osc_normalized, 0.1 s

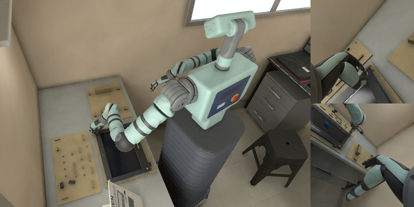R 327 42 995, 2 3 -100, 53 84 3, 81, tips 13 -10 103, 18 89 104, 3 89 106. L 350 478 849, 0 0 -100, -26 -96 0, 0, tips 15 -30 91, 15 -46 92, 6 -36 58. Base. Camera -448 761 2005, 51 -45 -73, -59 -80 9

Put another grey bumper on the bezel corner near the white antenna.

[0.000, 0.000, 0.000, 0.000, 0.000, 0.000, -1.00, 0.000, 0.000, 0.000, 0.000, 0.000, 0.000, 0.000, 0.000, 0.000, -0.005, 0.008, -0.013, 0.000, 0.000, 0.000, 1.00, 0.000, 0.000, 0.000, 0.000, 0.000, 0.000, 0.000, 0.000, 0.000, 0.000, 0.000, 0.000]
